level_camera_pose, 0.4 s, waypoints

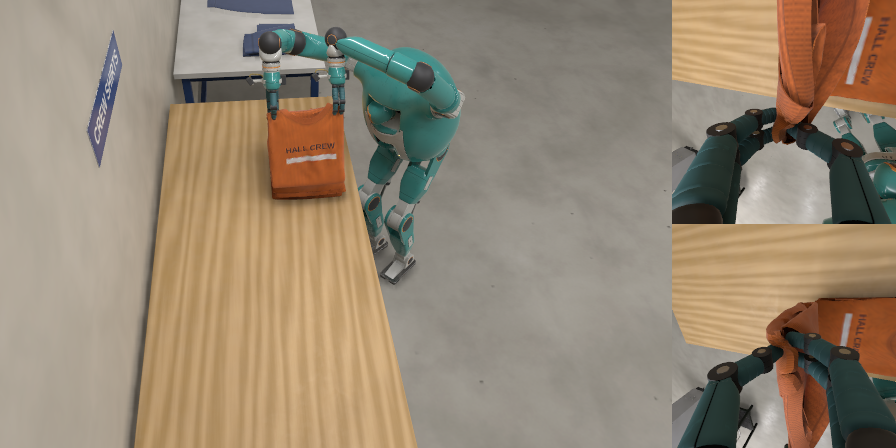R -174 1180 1642, 3 94 -35, -13 35 93, 1, tips 0 -8 142, 12 10 145, -12 10 145. L 39 1180 1681, 5 93 -36, -13 36 92, 3, tips 0 10 142, 12 -12 145, -12 -10 144. Base. Camera 2375, 2 72 70, 100 -3 0
R456795661503594465487535593001t500500500i500500500m500500500 L510795670505593464487536592003t500500500i500500500m500500500 B500500500

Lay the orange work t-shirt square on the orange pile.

R458807664503593465490536593000t500521488i500482491m500481491 L512806671504593464489536593000t500479488i500519492m500517492
